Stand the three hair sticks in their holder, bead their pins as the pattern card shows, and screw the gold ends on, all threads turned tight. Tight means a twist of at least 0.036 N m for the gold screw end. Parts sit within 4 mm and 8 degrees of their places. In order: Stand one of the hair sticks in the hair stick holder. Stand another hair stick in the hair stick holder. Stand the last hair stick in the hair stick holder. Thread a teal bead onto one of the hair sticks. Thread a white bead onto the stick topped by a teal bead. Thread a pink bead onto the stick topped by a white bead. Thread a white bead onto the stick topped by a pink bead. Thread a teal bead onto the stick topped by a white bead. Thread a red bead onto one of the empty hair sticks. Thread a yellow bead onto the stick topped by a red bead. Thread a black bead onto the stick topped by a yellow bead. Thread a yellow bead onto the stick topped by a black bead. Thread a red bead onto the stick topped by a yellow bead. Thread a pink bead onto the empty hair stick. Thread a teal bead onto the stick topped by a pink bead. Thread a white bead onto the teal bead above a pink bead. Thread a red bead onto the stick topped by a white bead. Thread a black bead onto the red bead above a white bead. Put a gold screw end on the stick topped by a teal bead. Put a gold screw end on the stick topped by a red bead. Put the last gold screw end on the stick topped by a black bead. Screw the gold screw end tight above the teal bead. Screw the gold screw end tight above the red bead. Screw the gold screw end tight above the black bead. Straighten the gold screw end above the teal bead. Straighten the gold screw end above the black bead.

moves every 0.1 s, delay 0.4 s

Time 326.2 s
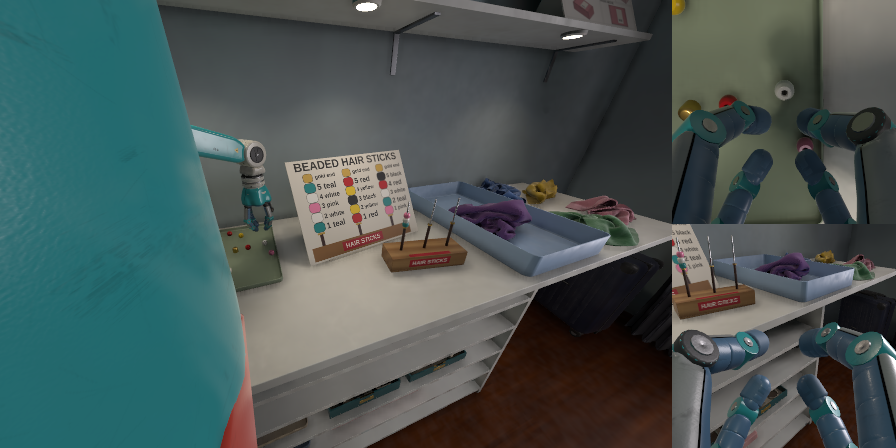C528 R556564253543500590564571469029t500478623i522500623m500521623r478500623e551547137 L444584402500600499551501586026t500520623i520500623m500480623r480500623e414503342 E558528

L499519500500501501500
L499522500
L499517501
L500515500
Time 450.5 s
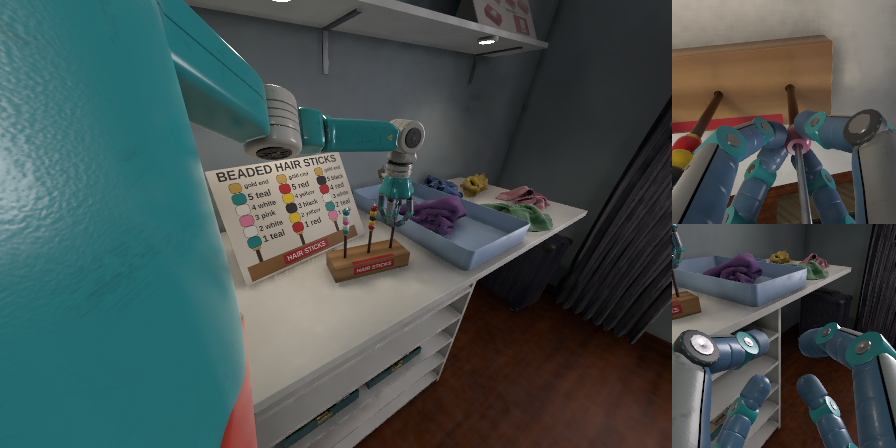C528 R556564254543500590564571469029t500478623i522500623m500521623r478500623e549547137 L539570382500600500552500586010t500518623i507500623m500495623r484500622e475507350 E558528

Li496502498m499506497r506503498
L499499499i496502498m499506497r506503497
Li496502498m499506497r506503497
Li496502498m499506497r506503497
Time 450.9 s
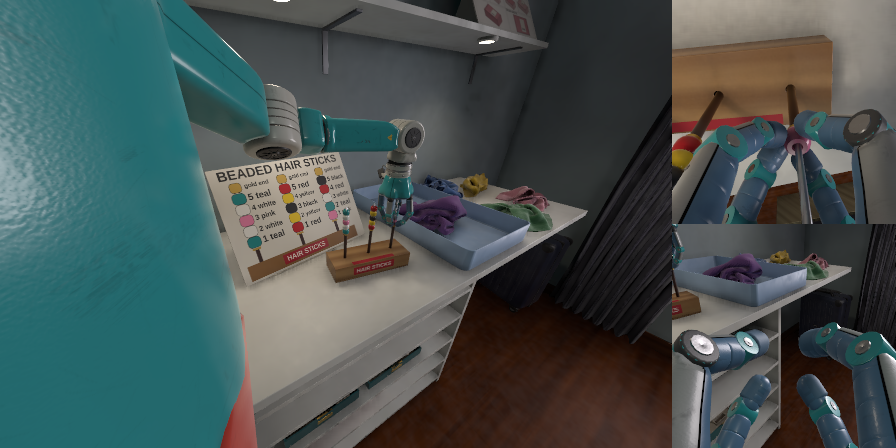C528 R556564254543500590564571469029t500478623i522500623m500521623r478500623e549547137 L539569382500600500552500586010t500518623i507500623m500495623r484500622e475507350 E558528

Lt500496499i497501499m499504498r505502499
Lt500499499i499500499m500501499r502501499
Lt500501500i501500500m500499500r499500500
L500499501t500502500i502500500m500498500r498500500
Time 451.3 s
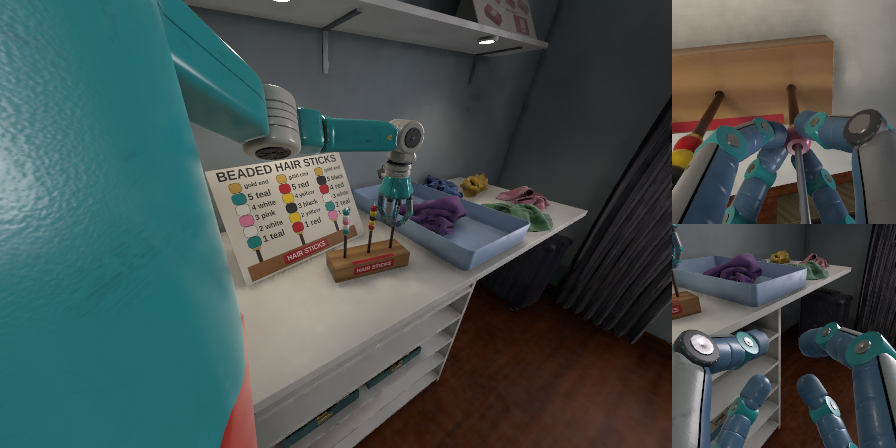C528 R556564254543500590564571469029t500478623i522500623m500521623r478500623e549547137 L539569382500600500552500586010t500518623i507500623m500495623r484500622e474507350 E558528

L501498501t500503500i504500500m500497500r497500500
L503498501t500504500i504500500m500496500r496500500
L504497502t500502500i506500500m500494500r497500500
L503495502t500499500i510500500m500489500r499500500
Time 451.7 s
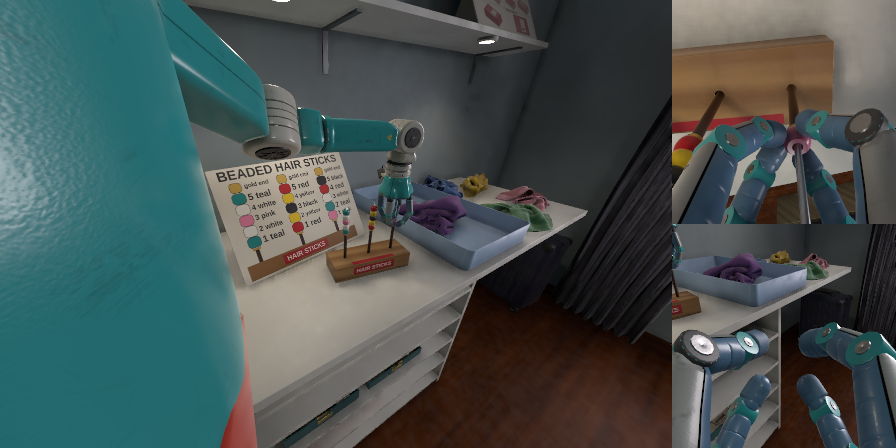C528 R556564254543500590564571469029t500478623i522500623m500521623r478500623e549547137 L539569382500600500552500586012t500519623i508500623m500493623r483500623e474507350 E558528

L501491501t500497500i508500500r501500500
L500478500e499496502
L500463499
L499453499
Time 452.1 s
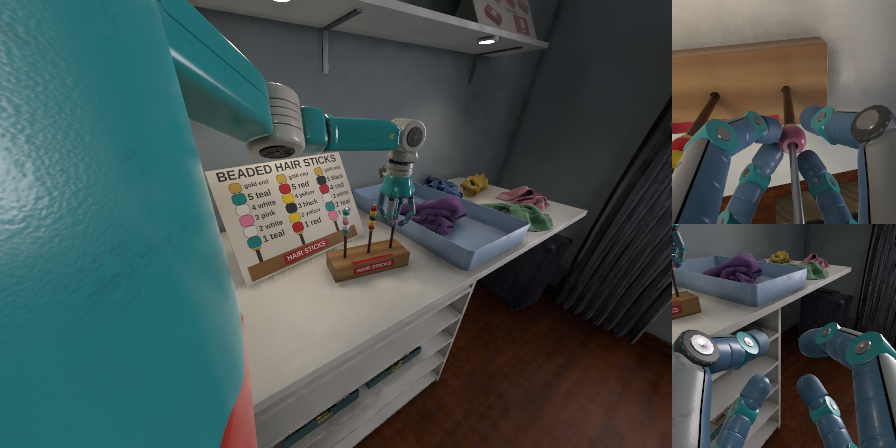C528 R556564254543500590564571469029t500478623i522500623m500521623r478500623e549547137 L540569383500600500551500586020t500522623i512500623m500489623r479500623e476507350 E558528

L497450500
L486454499500503500500
L471463498500506500500
L457476497500508501500
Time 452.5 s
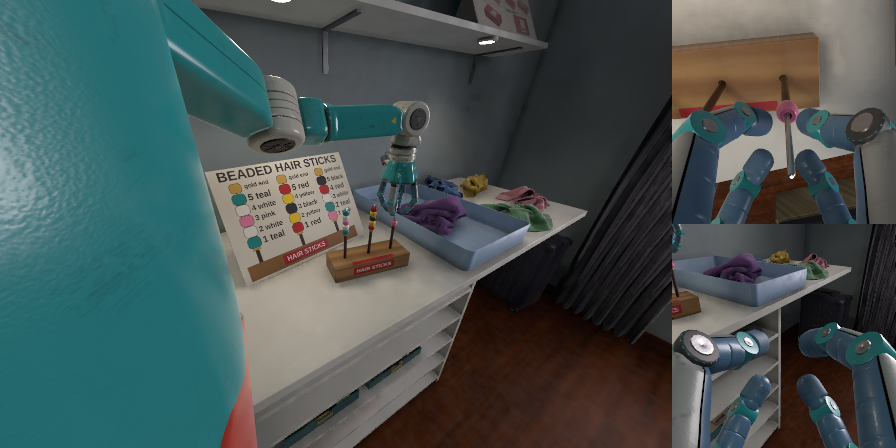C528 R556564254543500590564571469029t500478623i522500623m500521623r478500623e549547137 L541558383500600500552500586025t500520623i519500623m500481623r480500623e476504351 E558528

L450486497499510501500
L447491497499511500500
L447491497500511500500e447490499
L448491497500510500500
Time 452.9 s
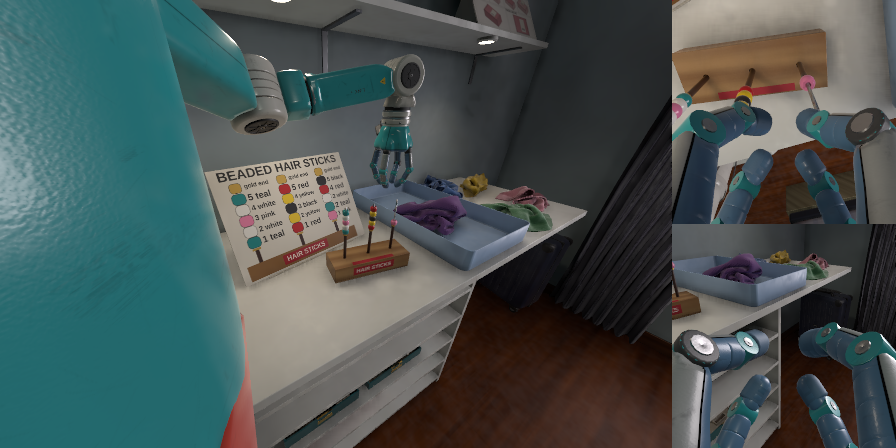C528 R556564254543500590564571469029t500478623i522500623m500521623r478500623e549547137 L532541383500600501556499583025t500519623i519500623m500481623r480500623e468497355 E558528

L448491497499510500500
L447491497499511500500
L448491497500511501500
L451492497500510501500e457470484
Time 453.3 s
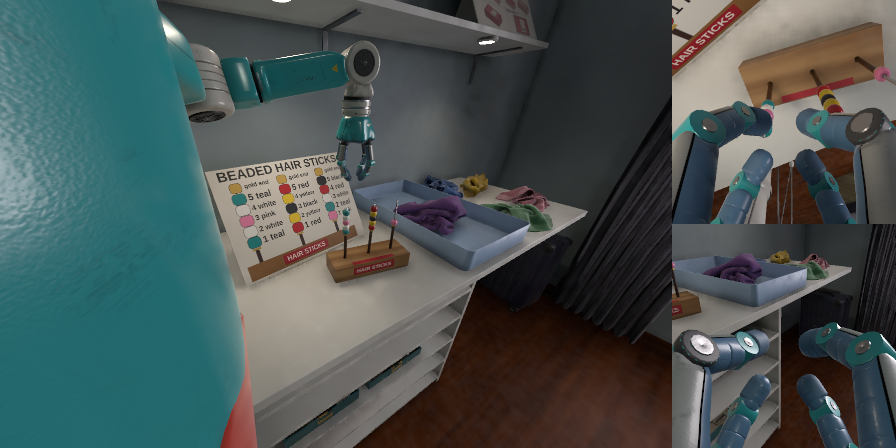C528 R556564254543500590564571469029t500478623i522500623m500521623r478500623e549547137 L510537382500600501569499573025t500519623i519500623m500481623r481500623e445493357 E558528

L454492497500510500500e462480482
L454493497499510500500e464492480
L454493497499509501500e465502478
L452493497500509501500
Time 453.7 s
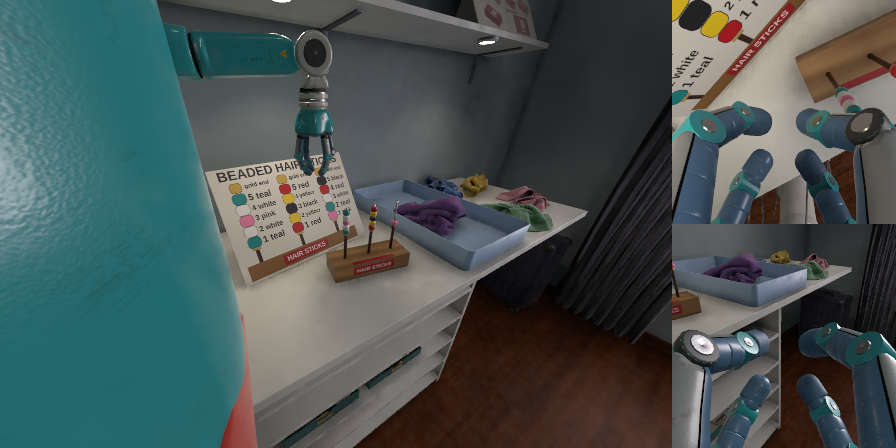C528 R556564254543500590564571469029t500478623i522500623m500521623r478500623e550547137 L488533381500600501579499561025t500519623i519500623m500481623r481500623e423482353 E558528

L450492497500510501500
L447492498500510501500
L447493499500510500500
L449497503500512500500
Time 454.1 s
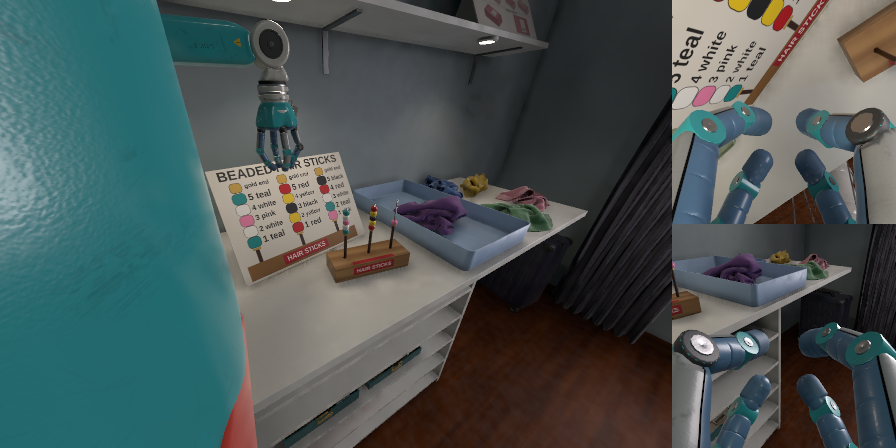C528 R556564254543500590564571469029t500478623i522500623m500521623r478500623e549547137 L468531380500600500587500549025t500519623i519500623m500481623r481500623e407477344 E558528

L454504510500515501500
L458511516500517501500
L460516521499518501500
L460518523500519501500
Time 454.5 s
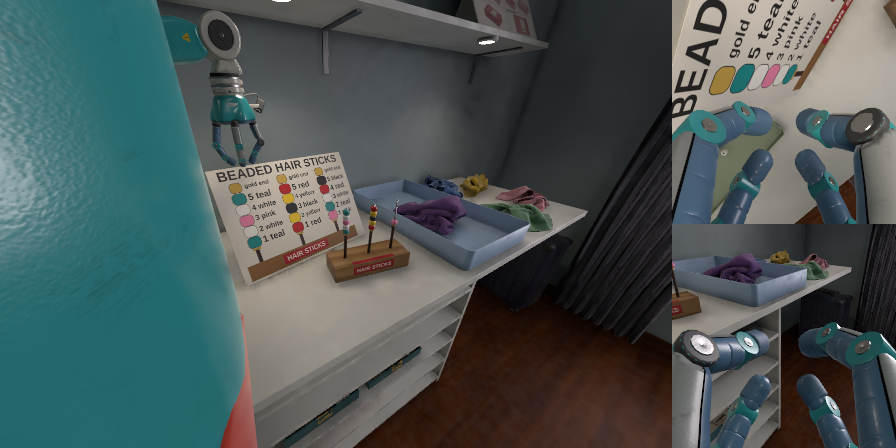C528 R556564254543500590564571469029t500478623i522500623m500521623r478500623e549547137 L445528379501600501594499535025t500519623i519500623m500481623r481500623e394484332 E558528

L461518523500519500500
L463517521500518500500
L466516520501517500500
L473512516501513500500
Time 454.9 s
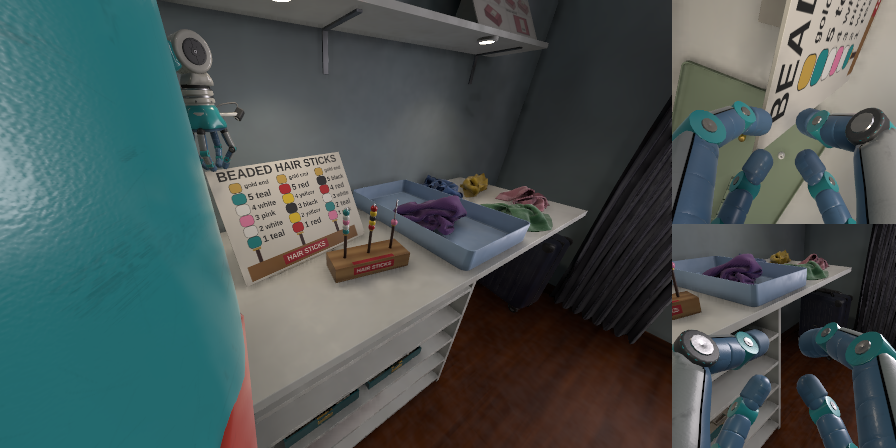C528 R556564254543500590564571469029t500478623i522500623m500521623r478500623e549547137 L427533387500600500599500511025t500519623i519500623m500481623r481500623e389486326 E558528

L486506508
hold
hold
L500499500500500501500
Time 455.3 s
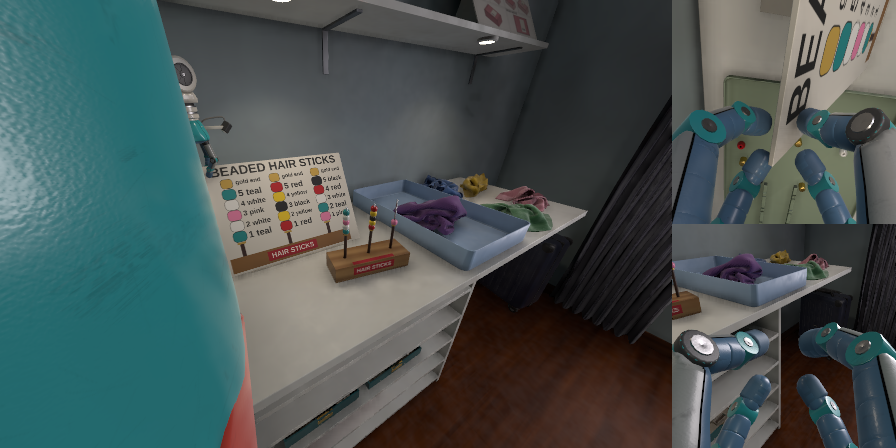C528 R556564254543500590564571469029t500478623i522500623m500521623r478500623e549547137 L412541395501600500599499485026t500520623i519500623m500481623r481500623e390487327 E558528

hold
B497500497
B486500490
B476500481
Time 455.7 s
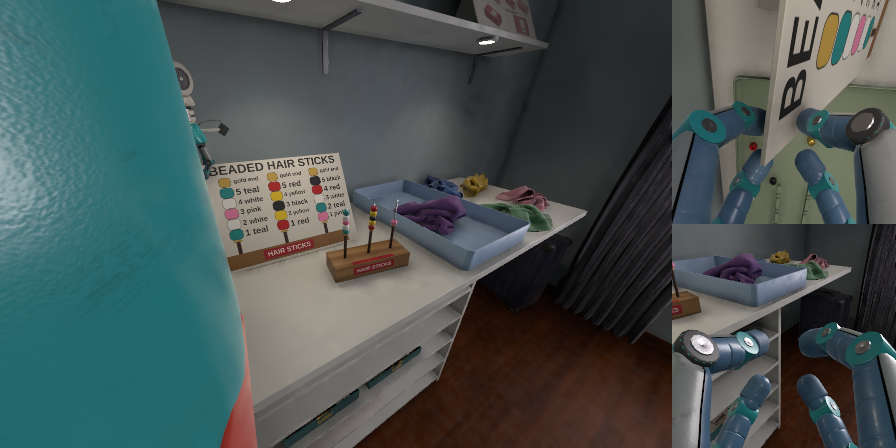C528 R556564254543500590564571469029t500478623i522500623m500521623r478500623e549547137 L410542397501600500598499482026t500520623i519500623m500481623r481500623e390487327 E558528

B474500478
B482499483
hold
hold
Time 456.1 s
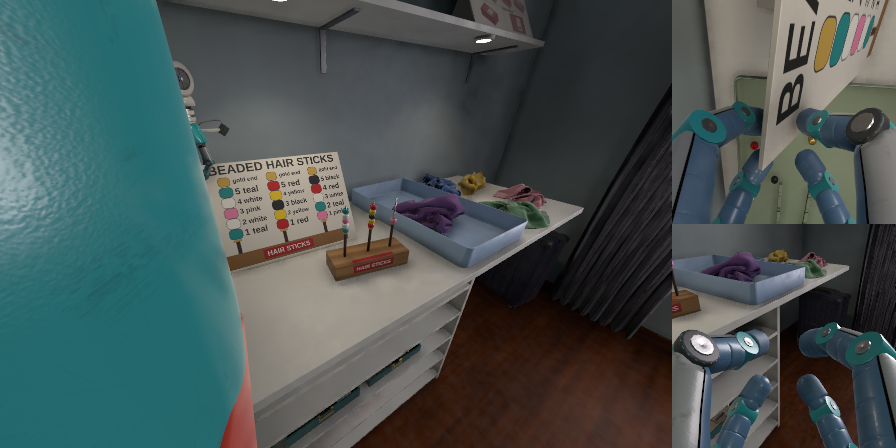C528 R556564254543500590564571469029t500478623i522500623m500521623r478500623e550547137 L410541396500600500598500482026t500520623i519500623m500481623r481500623e390486327 E558528

hold
hold
hold
hold
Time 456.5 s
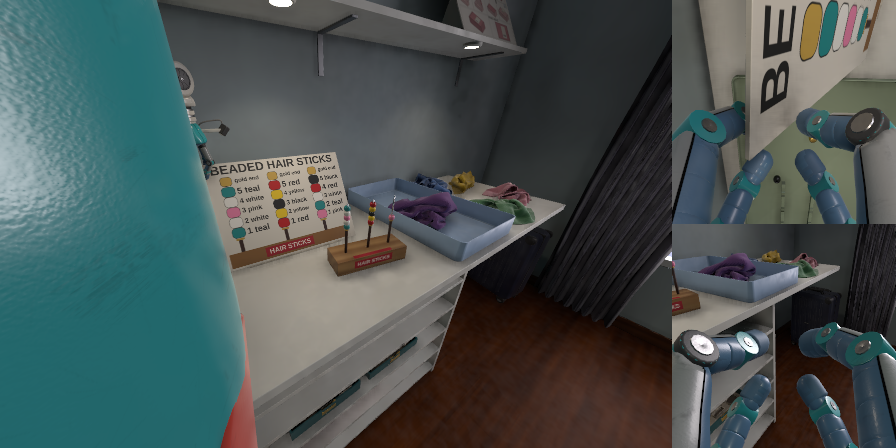C528 R556564254543500590564571469029t500478623i522500623m500521623r478500623e549547137 L410541397500600500598500482026t500520623i519500623m500481623r481500623e390487328 E558528

hold
hold
hold
B499500501
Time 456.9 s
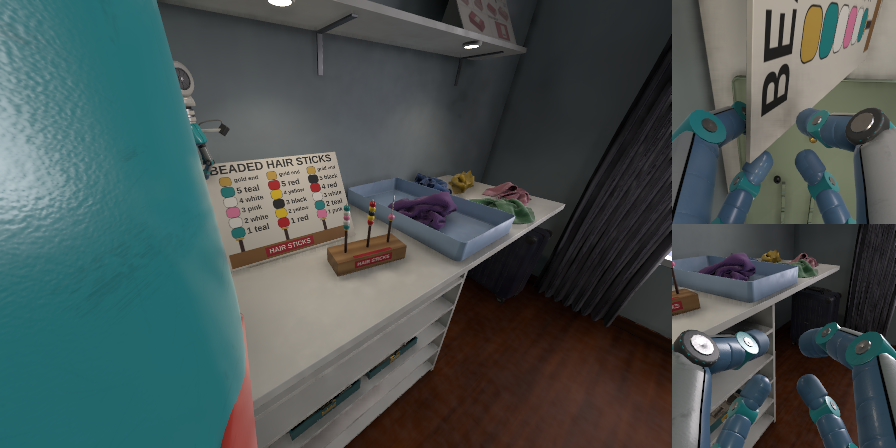C528 R556564254543500590564571469029t500478623i522500623m500521623r478500623e550547137 L410541397500600500598500482026t500520623i519500623m500481623r481500623e391487328 E558528

B491500506
B477500515
B463499525
L493498496 B452499532
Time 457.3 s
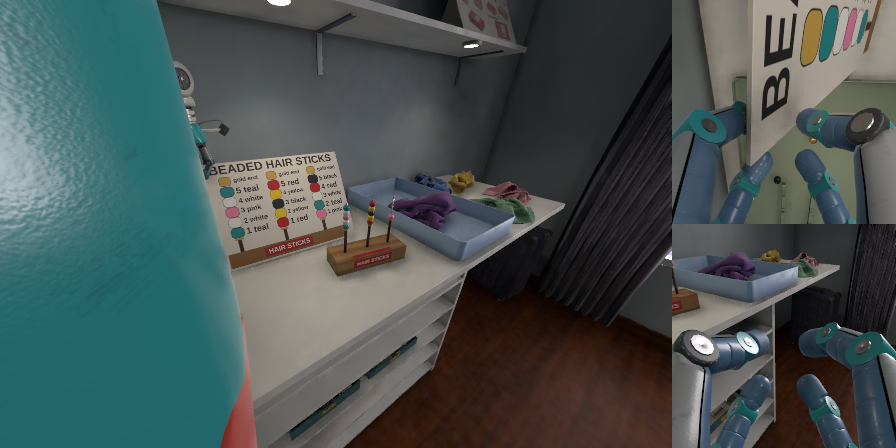C528 R556564254543500590564571469029t500478623i522500623m500521623r478500623e550547137 L410541397500600500598500482026t500520623i519500623m500481623r481500623e390487327 E558528

B446500536
B443500540
R500499501 B448500540
L500499499 B456500535
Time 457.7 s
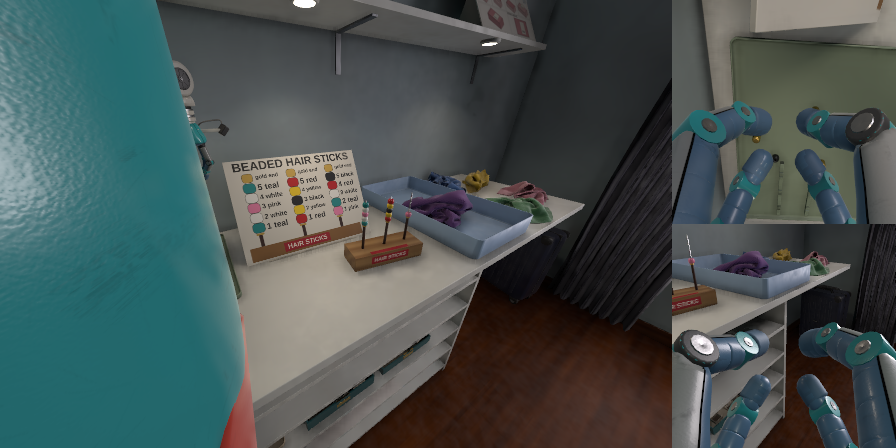C528 R556564254543500590564571469029t500478623i522500623m500521623r478500623e551547138 L409542396500600500598500482026t500520623i519500623m500481623r481500623e393487329 E558528

B468500528
R504500502 B482499517
L504499502
hold
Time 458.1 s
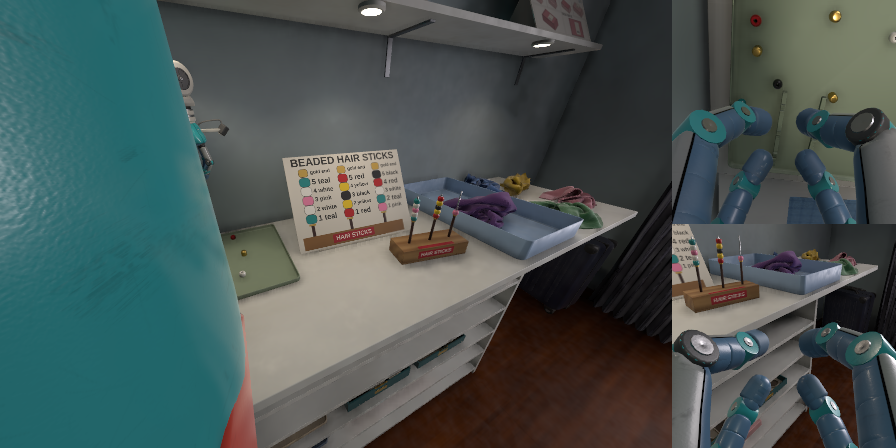C528 R556564254543500590564570469029t500478623i522500623m500521623r478500623e551547138 L410541397500600500598500482026t500520623i519500623m500481623r481500623e394487330 E558528

hold
hold
hold
hold
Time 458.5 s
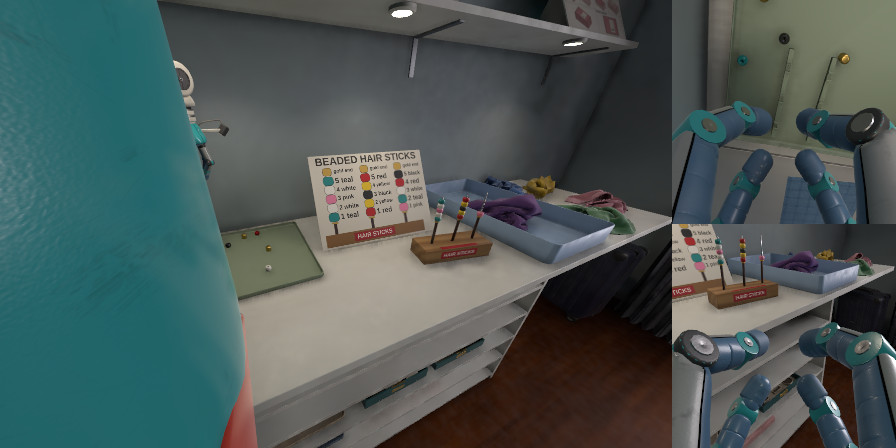C528 R556564254543500590564571469029t500478623i522500623m500521623r478500623e549547137 L410542397500600500598500482026t500519623i519500623m500481623r481500623e390487327 E558528

hold
hold
hold
L496513503501502501500t500506500i506500500m500494500r494500500 B500500500
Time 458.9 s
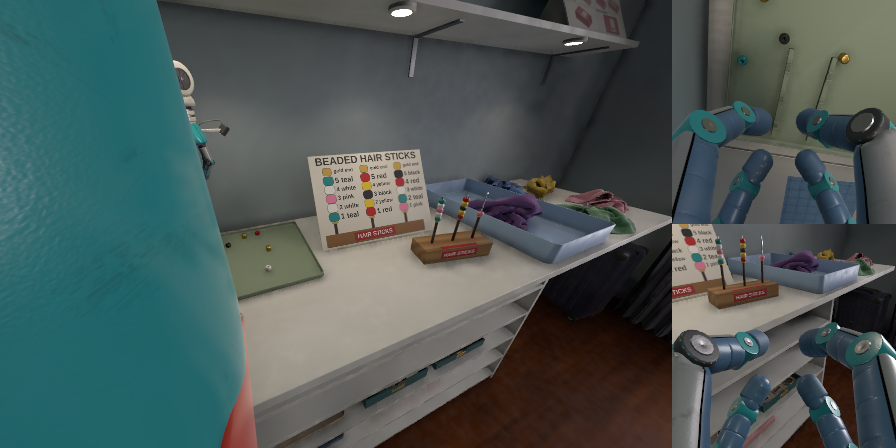C528 R556564254543500590564571469029t500478623i522500623m500521623r478500623e550547137 L410542397500600500598500482026t500519623i519500623m500481623r481500623e391487328 E558528

L493528507503503502500
L490539510504504502500
L489542510505505502500i503500500
L489544510505505502500
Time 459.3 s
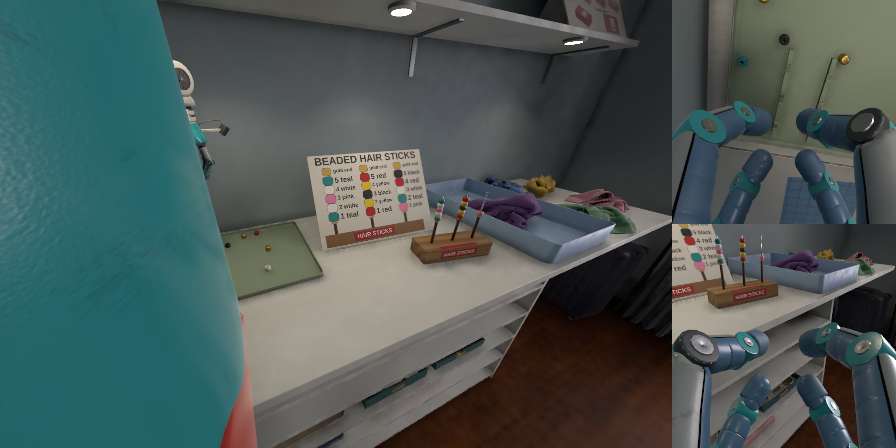C528 R556564254543500590564571469029t500478623i522500623m500521623r478500623e549547137 L410542397500600500598500482026t500520623i519500623m500480623r480500623e390487327 E558528

L489543510505505502500
L489544511504505502500e515528503
L489543510504505502500e516526503
L490539509504504502500e517523505
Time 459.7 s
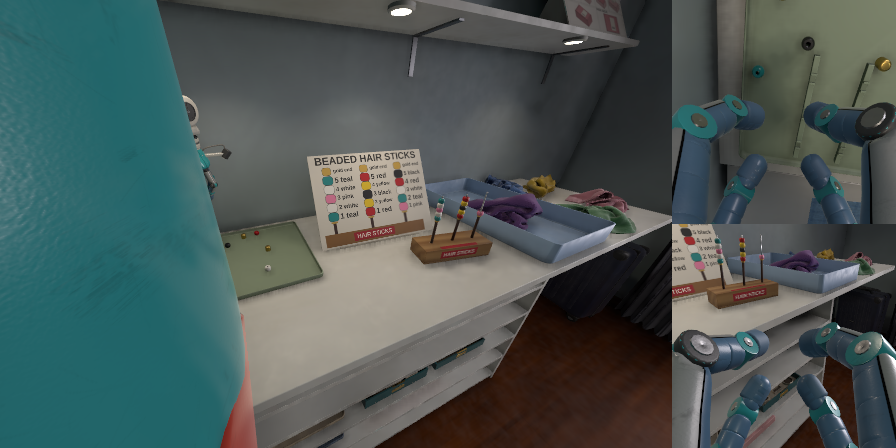C528 R556564254543500590564571469029t500478623i522500623m500521623r478500623e549547137 L405559401497600506597504476037t500525623i525500623m500475623r475500623e392493328 E558528

L491533508504504503500
L495519504
L498505501
hold
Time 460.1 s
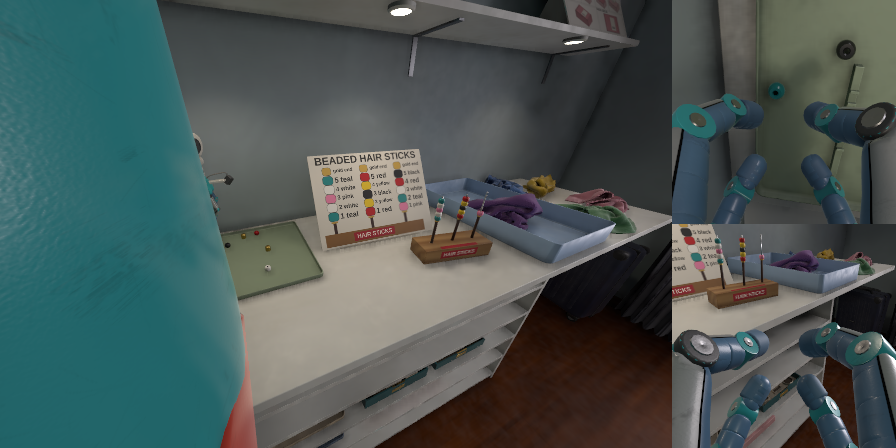C528 R556564254543500590564571469029t500478623i522500623m500521623r478500623e549547137 L401578405495599512595509469037t500525623i526500623m500475623r475500623e398503330 E558528

hold
L500499500
L500501500t500498500i498500500m500502500r502500500
L502509498t500497499i495500499m500505499r504500499
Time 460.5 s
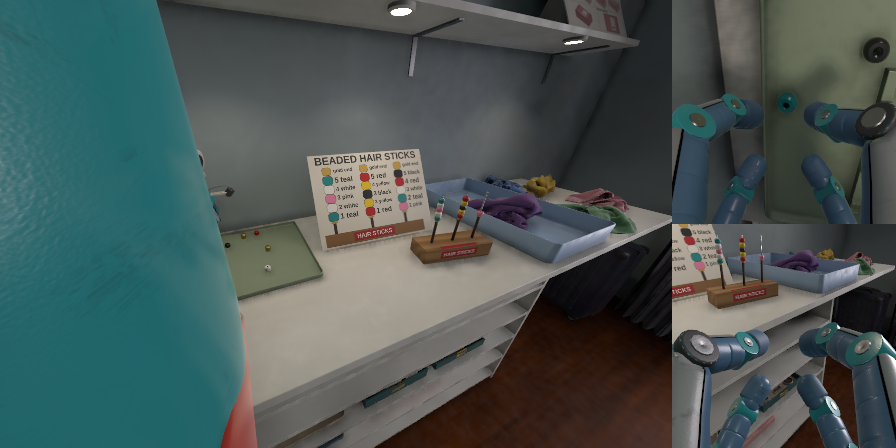C528 R556564254543500590564571469029t500478623i522500623m500521623r478500623e549547137 L399586407493599515593511466037t500525623i526500623m500475623r475500623e403508331 E558528

L504517497500500499500t500499500i498500500m500501500r501500500
L503519497t500497499i496500499m500504499r503500499
L502518499t500500501i501500501m500499501r499500501
L500516501
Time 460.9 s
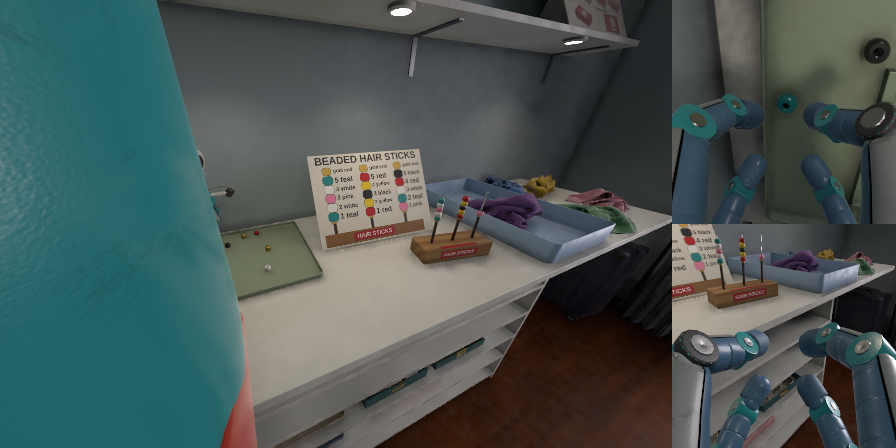C528 R556564254543500590564571469029t500478623i522500623m500521623r478500623e549547137 L399586407493599515594511467036t500524623i525500623m500475623r475500623e403508331 E558528

L499514501r499500501
L499507501i501500500m500499500
hold
hold
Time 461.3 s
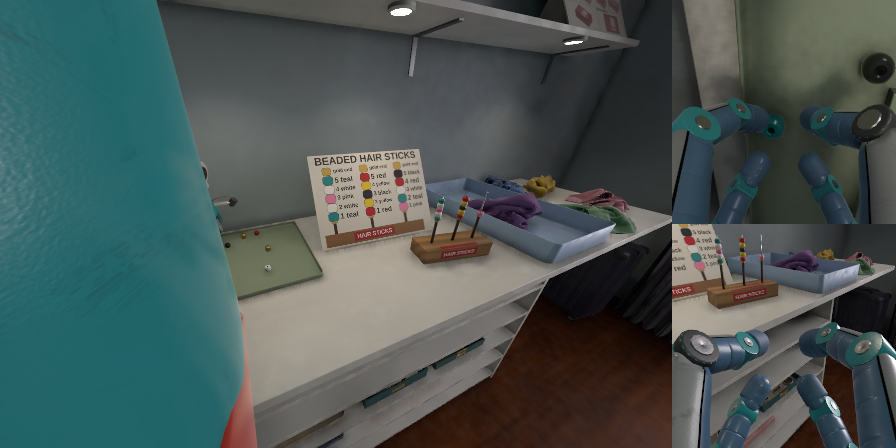C528 R556564254543500590564571469029t500478623i522500623m500521623r478500623e549547137 L400595406494599515594511466032t500523623i522500623m500478623r477500623e407512332 E558528

L499501502t500495500i496500500m500504500r504500500
L498502503t500494500i495500500m500505500r505500500
L498502504i495500500m500505500r505500500
L497501503t500495500i495500500m500505500r505500500
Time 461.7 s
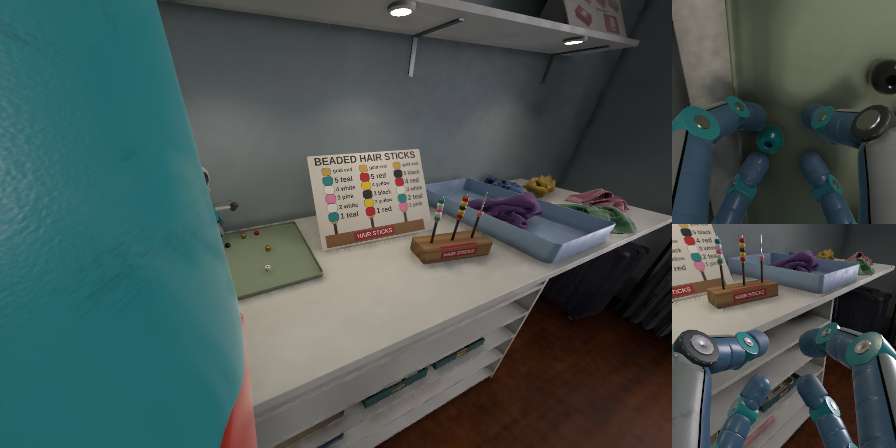C528 R556564254543500590564571469029t500478623i522500623m500521623r478500623e549547137 L400598407494599515594511466033t500523623i524500623m500476623r476500623e410514334 E558528

L498501502t500495500i495500500m500505500r505500500
Lt500495500i495500500m500505500r505500500
Lt500495500i495500500m500505500r505500500
Lt500495500i494500500m500506500r505500500
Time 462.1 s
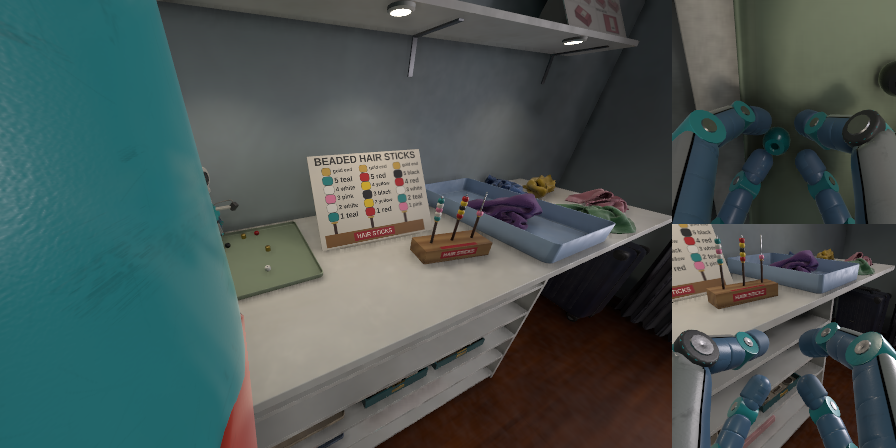C528 R556564254543500590564571469029t500478623i522500623m500521623r478500623e549547137 L399598408494599515594510466023t500518623i519500623m500481623r481500623e412514336 E558528

Lt500500499i499500500m500501500r505500500
Lt500498499i497500498m500504498r502500499
Lt500494497i492500495m500509495r506500496
Li491500496
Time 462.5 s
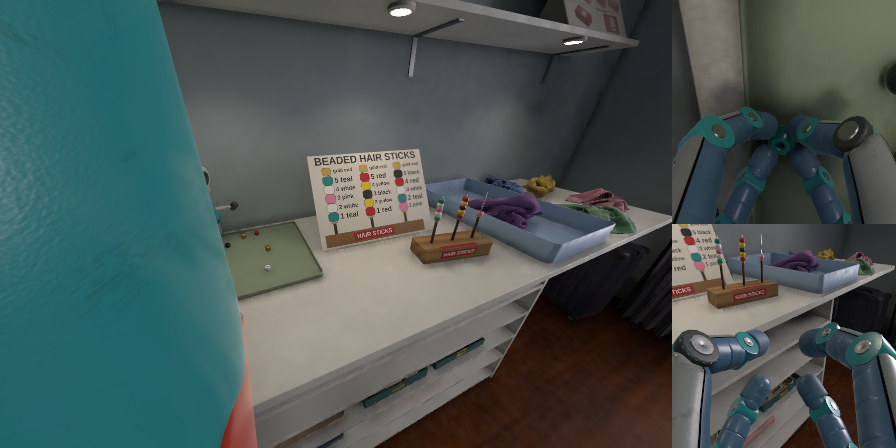C528 R556564254543500590564571469029t500478623i522500623m500521623r478500623e549547137 L399598408494599515594511466014t500512624i515500624m500485624r486500623e413514336 E558528

hold
L499498500t500495498
L500484500500499500500r505500498
L500467499
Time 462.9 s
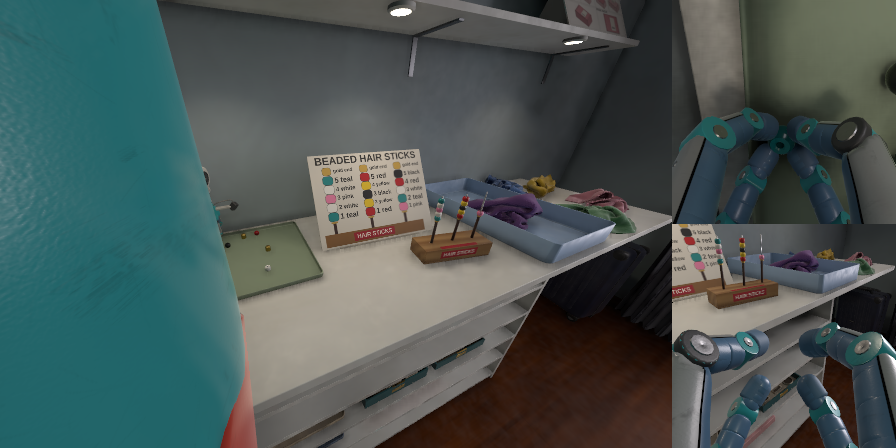C528 R556564254543500590564571469029t500478623i522500623m500521623r478500623e549547137 L399598408494599515594511466012t500512623i514500623m500486624r488500623e413514336 E558528

L502454495500498499500e466479485
L505449492499497499500e468475485
L511450489499496499500e472474487
L519453487499495499500e477476489
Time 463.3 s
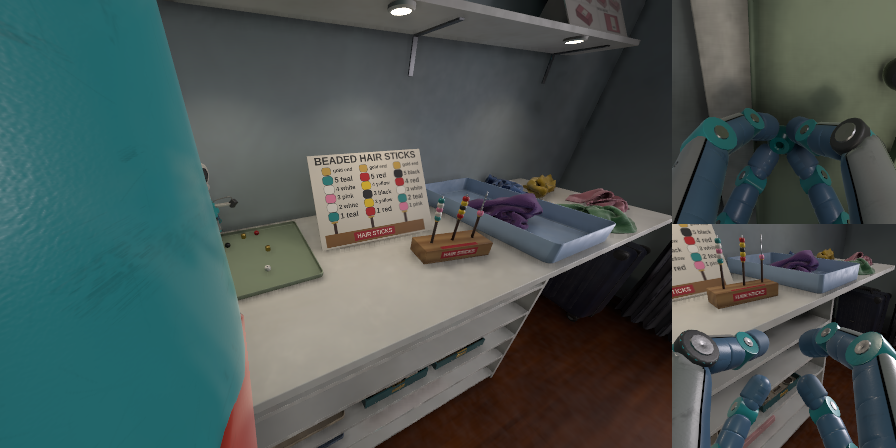C528 R556564254543500590564571469029t500478623i522500623m500521623r478500623e549547137 L399594408494599515594511467012t500511623i514500624m500486624r488500622e411513335 E558528

L529462484499493499500
L538471482499491499500
L543475482499490499500
L545477482499490498500
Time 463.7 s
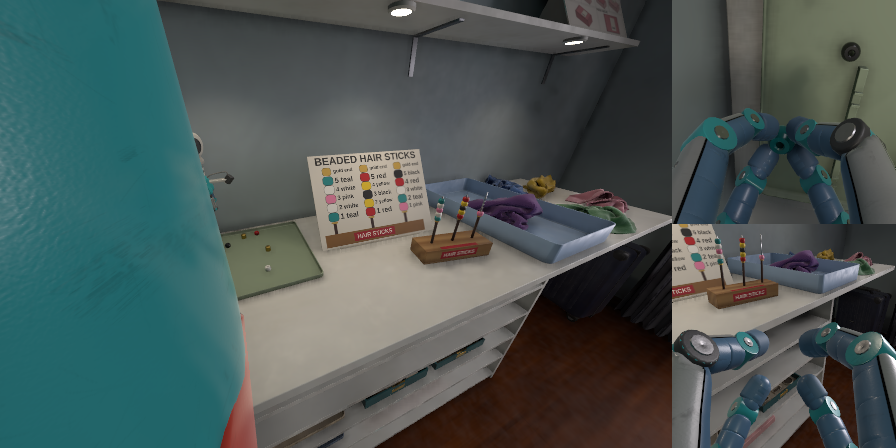C528 R556564254543500590564571469029t500478623i522500623m500521623r478500623e549547137 L403573404494599514595510472012t500511623i514500624m500486624r488500623e397503329 E558528

L545478481499490498500
L543478481498490498500e505500506
L544477481498490498500
L545477481499490499500
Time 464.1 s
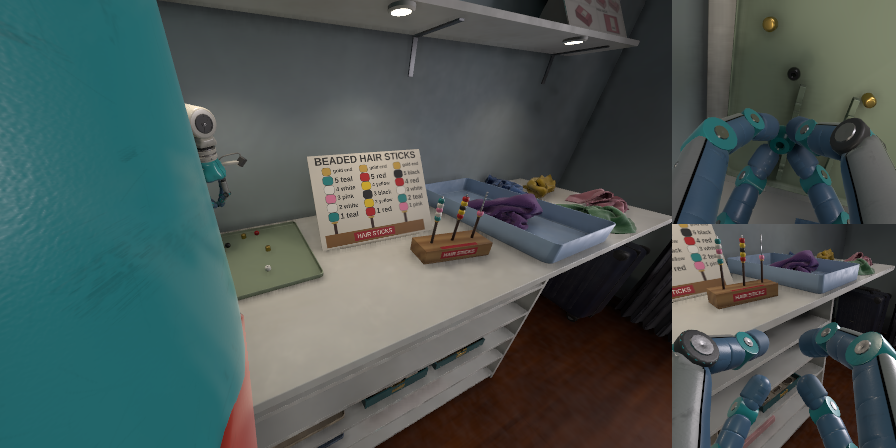C528 R556564254543500590564571469029t500478623i522500623m500521623r478500623e549547137 L419560397493599512598508485012t500511623i514500624m500486624r488500623e392496326 E558528

L546478482499490499500
L546480485499489498500
L548484488499488498500
L550487492499487498500
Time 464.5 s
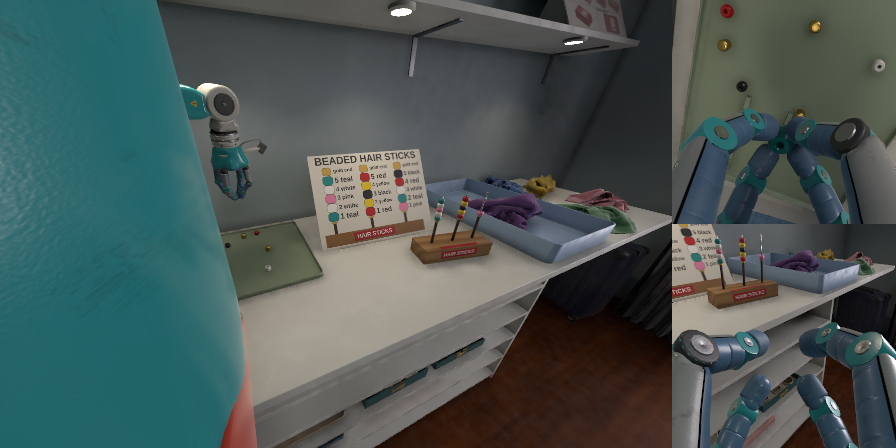C528 R556564254543500590564571469029t500478623i522500623m500521623r478500623e549547137 L438551389494599510600506499012t500511623i514500624m500486624r488500623e394495329 E558528

L551491497498486498500e534505525
L552495501498486498500e540509525
L553497504499486497500e541504524
L552498505499485497500e542501522
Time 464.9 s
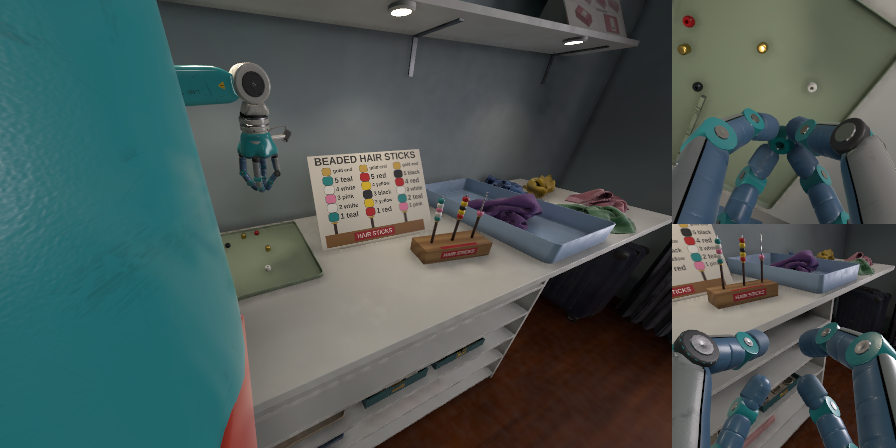C528 R556564254543500590564571469029t500478623i522500623m500521623r478500623e549547137 L459544383495600508599504516012t500511623i514500624m500486624r488500623e401494336 E558528

L552498505499485497500
L553498505499485498500e549508516
L553499505499486498500e548505513
L551498505499486497500
